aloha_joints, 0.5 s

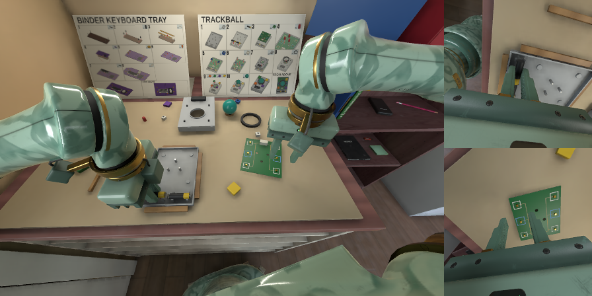R joints 114 60 -84 139 143 -118 -31, 373 -223 71, 0 0 -100, 50 87 0, 39. L joints 95 29 -72 131 141 -133 46, 376 92 41, -1 0 -100, 97 -25 -1, 12. Torso joints 188. Base. Head -16 51. Camera 210 -21 364, 60 -17 -78, -27 -96 0
[1.666, 0.511, -1.263, 2.290, 2.464, -2.329, 0.797, 0.11, 1.991, 1.055, -1.458, 2.430, 2.494, -2.058, -0.535, 0.35, 0.188, 0.000, 0.000, 0.000, -0.277, 0.893]

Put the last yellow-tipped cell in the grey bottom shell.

[1.621, 0.514, -1.273, 2.290, 2.412, -2.328, 0.782, 0.00, 1.990, 1.054, -1.458, 2.428, 2.493, -2.058, -0.537, 0.35, 0.188, 0.000, 0.000, 0.000, -0.277, 0.893]
